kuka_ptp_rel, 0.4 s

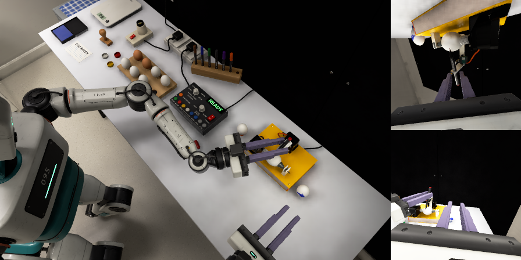R joints 84 21 -73 45 -46 28 -55, 807 -59 192, 69 71 -14, 71 -70 -7, 25. L joints 84 17 -96 65 -13 -63 105, 810 157 164, 97 22 9, -21 98 -2, 25. Torso joints 164. Camera 620 -255 979, -8 49 -87, 100 7 -6

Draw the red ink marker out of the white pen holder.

L: PTP_REL {A1 -0.05, A2 -0.25, A3 0.04, A4 -0.65, A5 -0.13, A6 0.37, A7 0.10}
L: GRIP(21.8)
